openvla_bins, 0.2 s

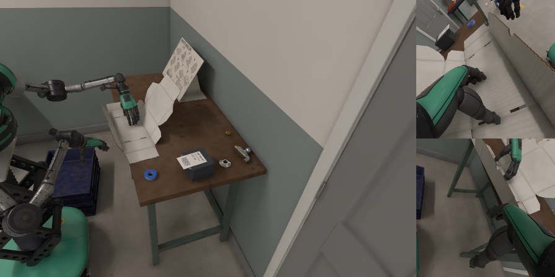R -538 81 1231, -8 78 62, 37 -56 74, 96, tips 15 -14 122, 21 108 123, 4 108 125, -13 109 121, -28 107 101. L -447 -111 1478, -7 78 62, -52 -56 65, 90, tips 15 7 124, 21 -97 126, 3 -100 124, -12 -100 122, -27 -100 105. Base. Camera 1771, 8 -78 -63

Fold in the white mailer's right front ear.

128 128 128 128 128 128 255 128 128 128 128 128 128 128 128 128 128 128 128 128 128 128 128 128 128 128 128 128 234 128 128 128 128 128 128 128 128 128 128 128 128 128 128 128 128 128 128
